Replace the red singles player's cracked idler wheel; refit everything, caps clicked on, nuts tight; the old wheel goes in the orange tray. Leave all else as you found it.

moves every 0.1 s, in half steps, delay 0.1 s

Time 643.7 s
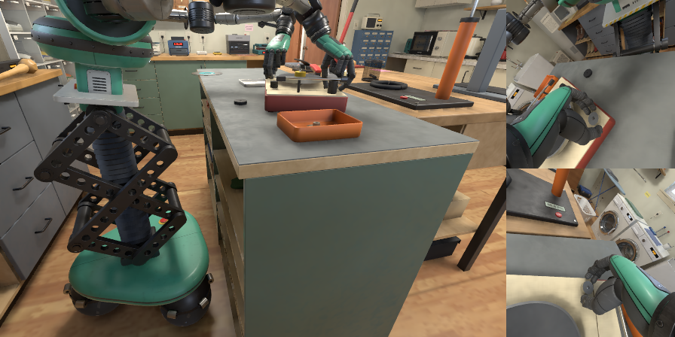C528 R561531449500600500586500449037t514520624i524572625m506571625r490542558l478541552e498480386 L518532497500600500544500590034t518478625i524429626m506430625r490458559l478459553e451487528

Rt500498500m500506500r500500503l501498505 Lr500499503l500500503
Rt500503501m500502500r500500502 Lr500500502l500500502
Rt500504501i499501500r500500502 Ll500500502
Rm500499500l500500502
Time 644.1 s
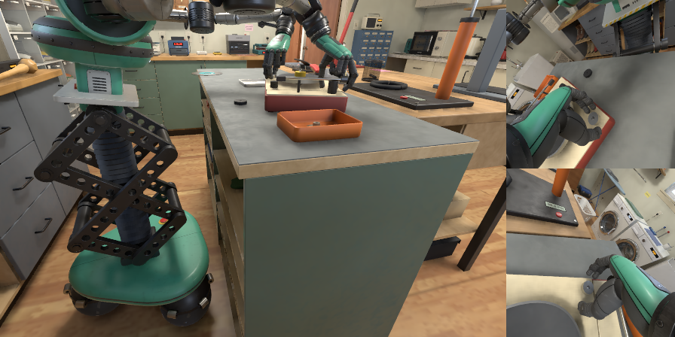C528 R561531449500600500586500450054t515511624i524579625m506581625r490541564l479539558e498480386 L518532497500600500544500590035t515479625i524428626m506428625r490458564l478460557e451487528

Rt500502500r500500502 Lr500501501
Rt500502500
R500498500 L500496500r500501501
R500494500r500500501 L500494500
R500490500 L499486498e500486500
R499488498t500499500 L497476499
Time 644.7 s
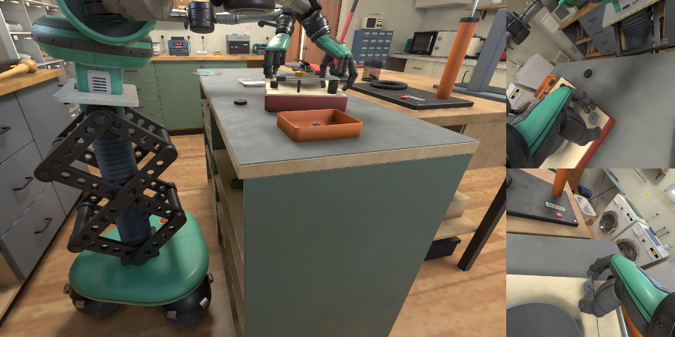C528 R561531450500600500586500450050t515514624i523580625m506580625r490541566l478539560e498480386 L518531497500600500544500590035t515479625i524428626m506428625r490460566l478461559e451486528

R499488498 L498466501
R497490499r500500499 L498468501
R500490500 L500460500500492500500
R500490500 L500446500500480500500
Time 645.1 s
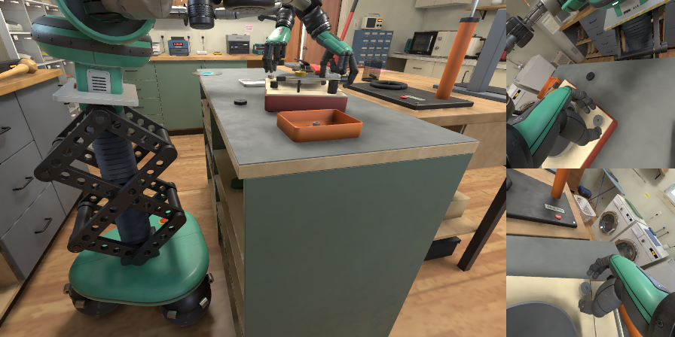C528 R561529449500600500586500450051t515514624i523580625m506580625r490540567l478539560e498479386 L518526497500600500544500590035t515479625i524428626m506428625r490460566l478461559e451483528

R500490500 L498440508500464500500
R498488501 L494442519502446499500
R498488501 L490454528503436501500e447488589
R498486501 L488474535503432501500e442490588
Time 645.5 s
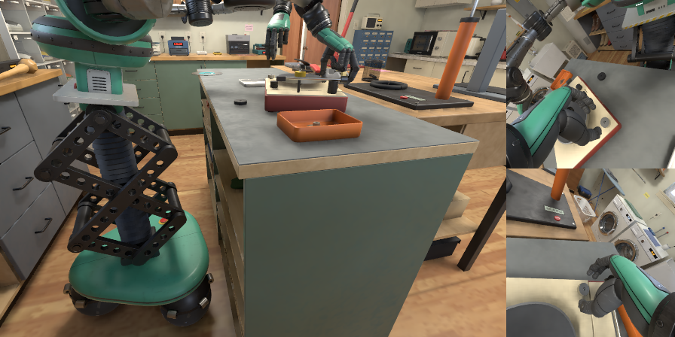C528 R561526449500600500586500450051t515514624i523580625m506580625r490540566l478539560e498478386 L517513499500600501515499599035t515479625i524428626m506428625r490460566l478461559e444479543

R499484498 L487488538503430501500
R501482497500498500500 L488492540504428502500
R498478494 L488492540504428502500
R496476491500496500500 L487494538504430502500
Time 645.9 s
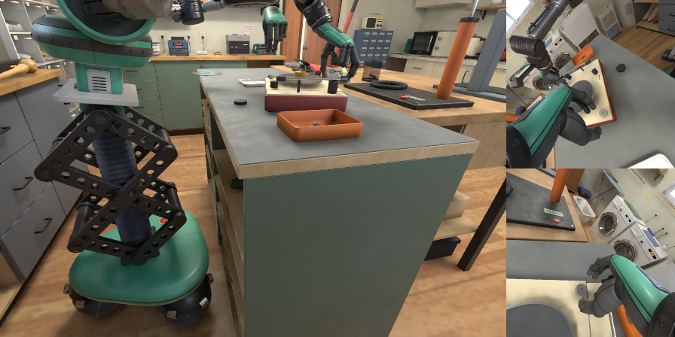C528 R561524449500600500587500450051t515514624i523580625m506580625r490540566l478539560e498477386 L515510507499600504471496596035t515479625i524428626m506428625r490460566l478461559e435478555

R495474486500494500500 L485492539504430502500e449478542
R494474480500490500500 L487492541504430502500e453474534
R492478471500486500500 L488492540504430502500e456474528
R489482466500484500500 L488492540502430503500e461476521
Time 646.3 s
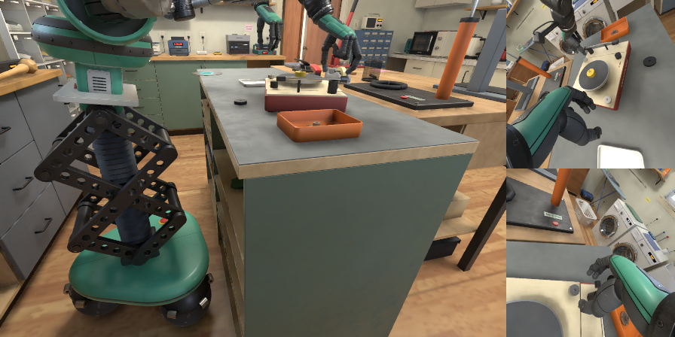C528 R560519446500600500589500454051t515514624i523580625m506580625r490540566l478539560e496476382 L512509515495600505428493569035t515479625i524428626m506428625r490460566l478461559e424475564

R490486464501484502500 L488492540501428504500
R488488462501482502500 L488492540502428506500
R490488461500482500500 L489492541502430506500
R489488459500482500500 L489492541501430504500
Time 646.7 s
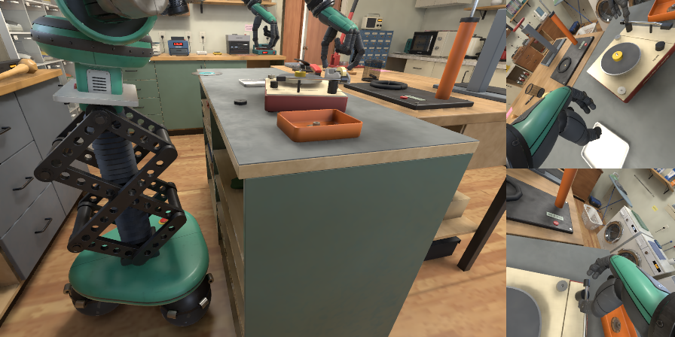C528 R558516439500600500594500465051t515514624i523580625m506580625r490540566l478539560e493475372 L510508523490599502404490525035t515479625i524428626m506428625r490460566l478461559e417470568

R489488459500482500500 L487492541501428504500e490474500
R488488462500480500500 L487492541501428504500
R488488462500480500500 L487492541499430506500
R487490460501482502500 L486496543498430508500
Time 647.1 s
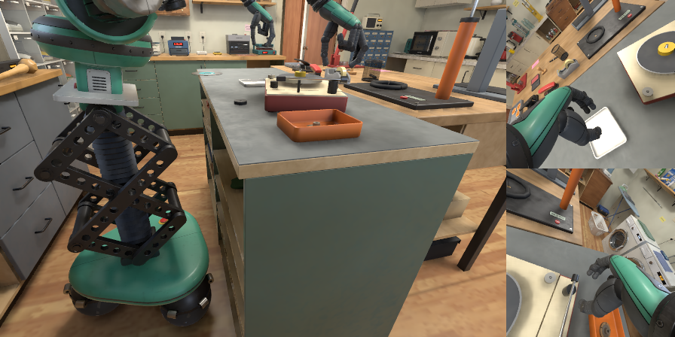C528 R556513431501600500598499478051t515514624i523580625m506580625r490540566l478539560e487476362 L507506532487599496404487475035t515479625i524428626m506428625r490460566l478461559e415466568

R490488461501482502500 L487496548497430509500
R490488461500482500500 L483498550492432510500
R489488459500482500500 L480500552488432511500e503492498
R487488460500482500500 L480504555486432512500e502496499
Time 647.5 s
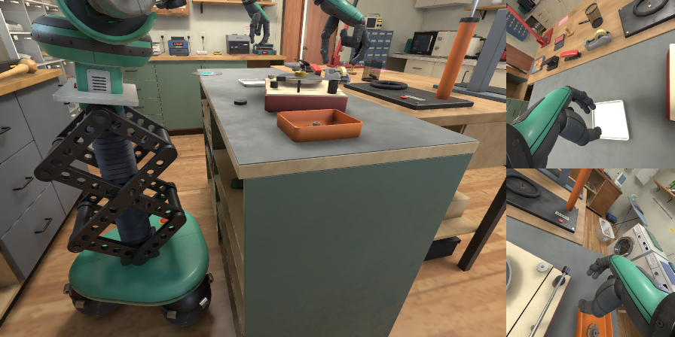C528 R554511421500600500600500493051t515514624i523580625m506580625r490540566l478539560e479477352 L504506542486598483433478429035t515479625i524428626m506428625r490460566l478461559e415464567

R488488462500482500500 L477506559483434511500e499498503
R488490462500482500500 L477510562478434510500
R490488461500482500500 L476510565476434507500
R487488460501482502500 L472512565475436505500
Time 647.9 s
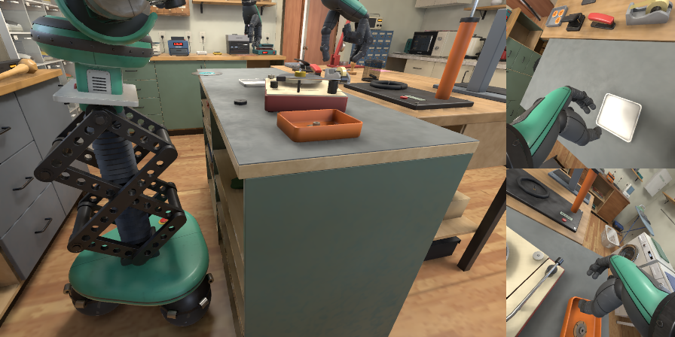C528 R552509414501600500600499504051t515514624i523580625m506580625r490540566l478539560e473478347 L500507553490594467470465411035t515479625i524428626m506428625r490460566l478461559e415464568

R488488462501480502500 L471512564473436504500
R487488460500480500500 L471512564473436499500
R488488462500482500500 L471512561472436495500e460514520
R488488462500484500500 L469512557473438492500
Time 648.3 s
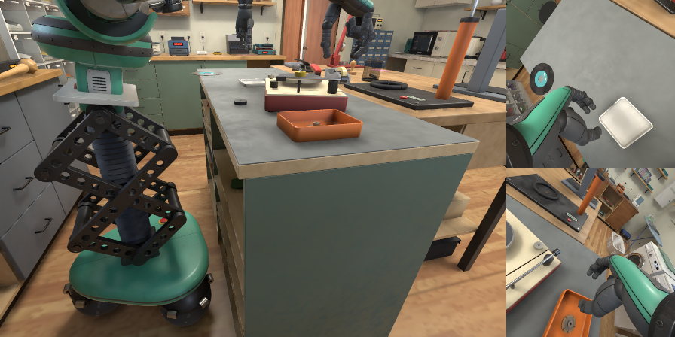C528 R549506406500600500598500519051t515514624i523580625m506580625r490540566l478539560e466479342 L495509565508585448513447416035t515479625i524428626m506428625r490460566l478461559e410468571

R491488465502484499500 L471514549471440486500
R492490467502484499500 L473518542468442481500
R491492470500486500500 L475518531466444475500
R494492473500488500500 L479520522465448470500
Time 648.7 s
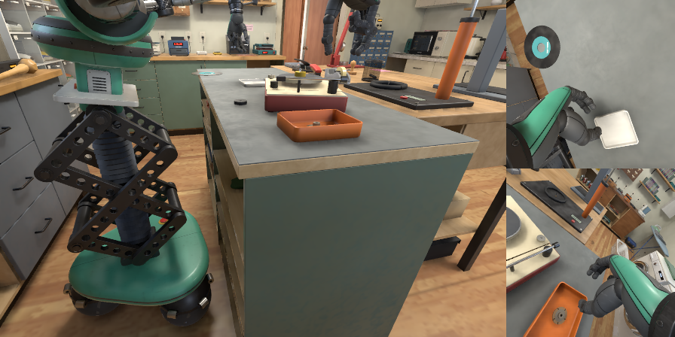C528 R547504398501600500595499530051t515514624i523580625m506580625r490540566l478539560e460480339 L490512576540570441539429442035t515479625i524428626m506428625r490460566l478461559e397473576

R494492477500490500500 L481520515466452465500
R494494480500492500500 L483520511469452461500
R494496485500492500500 L484520508473456460500
R497496488 L486518505480462463500
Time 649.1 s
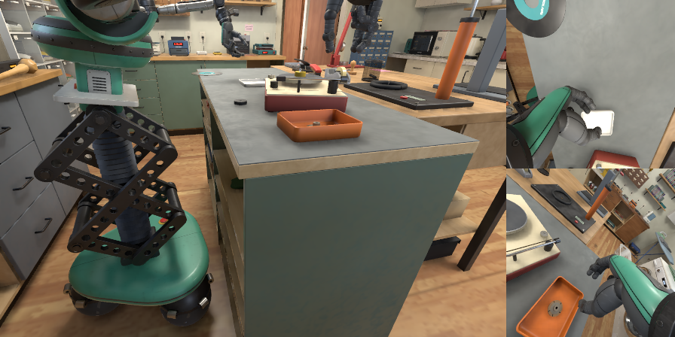C528 R546503393501600500593499537051t515514624i523580625m506580625r490540566l478539560e457481337 L488515580575542449535409476035t515479625i524428626m506428625r490460566l478461559e378480578

R498496489500496500500 L489512502487472470500
L494508502492482481500
R499500496 L498504501496490491500
hold
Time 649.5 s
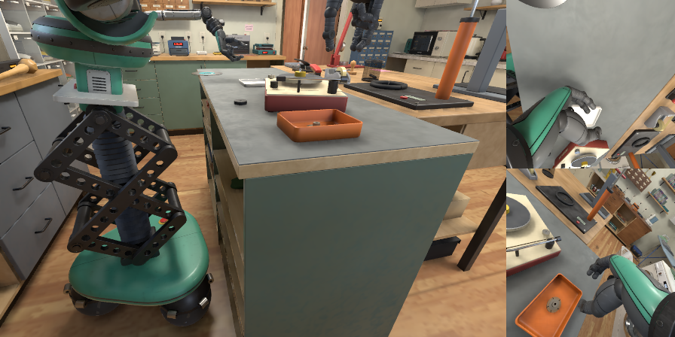C528 R545502391501600500591499541051t515514624i523580625m506580625r490540566l478539560e456481336 L486516581591519464518402493035t515479625i524428626m506428625r490460566l478461559e365482576

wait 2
L499500498
hold
R498498501
hold
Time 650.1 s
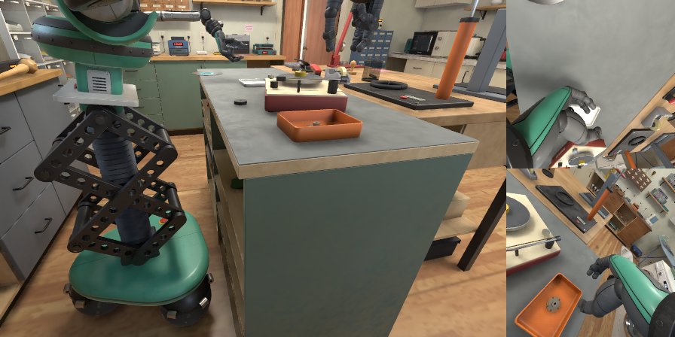C528 R545502391501600500591500540051t515514624i523580625m506580625r490540566l478539560e456481336 L486517581592518465517402494035t515479625i524428626m506428625r490460566l478461559e364482576

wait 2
B500502504
B499509516
L499500503499500498500 B498519532
B496529548
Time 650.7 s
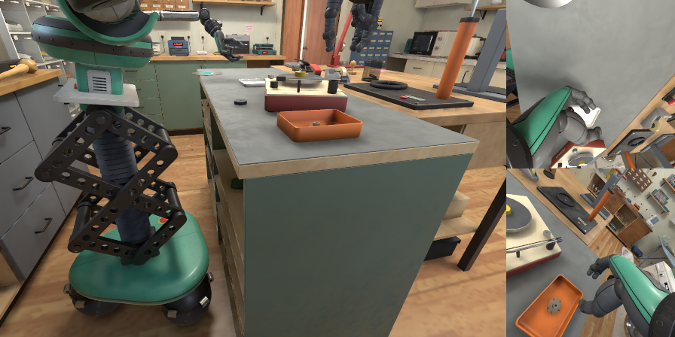C528 R546503394500600500591499542051t515514624i523580625m506580625r490540566l478539560e457481339 L484517583592518467517402494035t515479625i524428626m506428625r490460566l478461559e361482577

B495536560
B494541568
B494542570
B494540568
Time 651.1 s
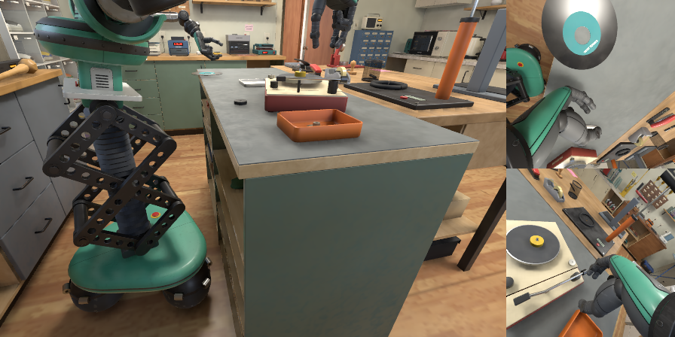C528 R545502433500600500583500556051t515514624i523580625m506580625r490540566l478539560e466481363 L452517609597517482517402497035t515479625i524428626m506428625r490460566l478461559e333482582

B494535561
B495528549
B497520534
B499510517
